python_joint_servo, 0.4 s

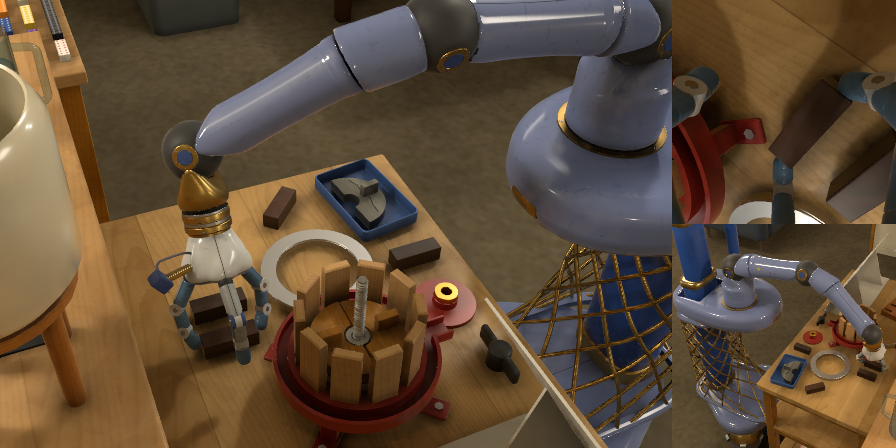R joints -4 74 -21 50 52 69 64, 685 57 36, 1 45 -89, -2 -89 -45, 90, tips 0 -58 147, 44 25 146, -44 24 146. Torso joints 517. Base. Camera 851 703 843, -32 -66 -68, -91 41 3
arm.servo_j([-0.065, 1.293, -0.375, 0.873, 0.908, 1.200, 1.114])
arm.gripper.move(0.090)
arm.move_thumb(0.000, -0.058, 0.147)
arm.move_index(0.044, 0.025, 0.146)
arm.move_middle(-0.044, 0.024, 0.146)
torso.move(0.517)
base.move(0.000, 0.000, 0.000)

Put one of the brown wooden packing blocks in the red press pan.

arm.servo_j([-0.069, 1.252, -0.379, 0.894, 0.898, 1.219, 1.123])
arm.gripper.move(0.075)
arm.move_index(0.039, 0.024, 0.146)
arm.move_middle(-0.037, 0.024, 0.146)
